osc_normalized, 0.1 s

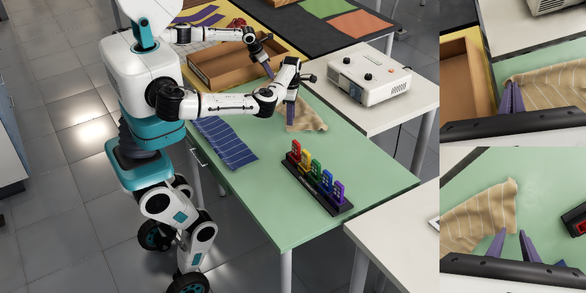R 580 -121 799, 0 0 -100, -67 -74 -1, 38. L 713 251 773, 40 -6 -91, -14 -99 0, 2. Base. Camera -290 -1417 1999, 29 70 -65, 89 -45 -9

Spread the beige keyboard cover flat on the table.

[-0.007, 0.025, -0.032, 0.000, 0.001, 0.041, 0.41, 0.000, 0.000, 0.000, 0.000, 0.000, 0.000, 1.00, 0.000, 0.000, 0.000]
